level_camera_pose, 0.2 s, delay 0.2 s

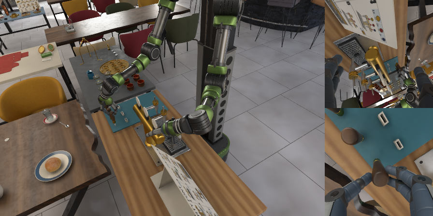R -421 891 1002, 7 100 0, 100 -7 -4, 21, tips 0 -19 144, 12 20 146, -12 18 146. L -52 710 614, -37 84 40, -93 -35 -11, 126, tips 0 75 146, 12 -74 147, -12 -74 147. Base. Camera 1003, -5 66 75, 100 8 0
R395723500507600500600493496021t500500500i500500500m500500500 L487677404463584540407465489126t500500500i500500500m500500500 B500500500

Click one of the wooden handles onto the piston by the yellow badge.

R395722500507600500600493496006t500522490i500481493m500482493 L487678403t500500499m500499500
